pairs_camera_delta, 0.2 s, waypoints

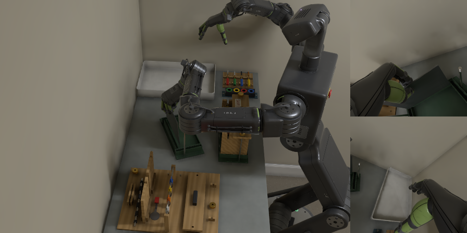R 171 -346 1974, 1 75 67, -92 -25 30, 96, tips 15 -12 123, 21 106 124, 4 106 125, -13 107 122, -28 104 102. L -19 -27 1858, 1 75 66, 95 -20 22, 0, tips 16 -41 123, 24 -53 125, 7 -53 125, -9 -40 59, -20 -38 54. Base. Camera 1390, -1 -74 -67

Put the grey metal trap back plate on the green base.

R: position x=+0 y=+0 z=+0 | L: position x=-1 y=+1 z=+1 rotation rx=-0.9 ry=-0.5 rz=+1.3 thumb thumb_x=+6 thumb_y=-37 thumb_z=-23 index index_x=-5 index_y=+20 index_z=-10 middle middle_x=-3 middle_y=+20 middle_z=-12 ring ring_x=+0 ring_y=+0 ring_z=+0 little little_x=+1 little_y=+0 little_z=+0 | base forward=+0 left=+0 turn_left=+0.0
